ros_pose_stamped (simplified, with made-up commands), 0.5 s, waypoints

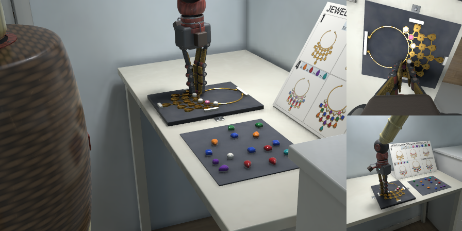R 626 390 819, 1 0 -100, -99 -10 -1, 11. Camera 57 -674 1246, 39 83 -39, 89 -44 -6
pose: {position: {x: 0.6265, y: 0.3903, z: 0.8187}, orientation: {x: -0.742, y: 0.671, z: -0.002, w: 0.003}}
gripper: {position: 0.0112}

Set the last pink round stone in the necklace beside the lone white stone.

pose: {position: {x: 0.6254, y: 0.3898, z: 0.8073}, orientation: {x: -0.742, y: 0.670, z: -0.002, w: 0.002}}
gripper: {position: 0.0003}
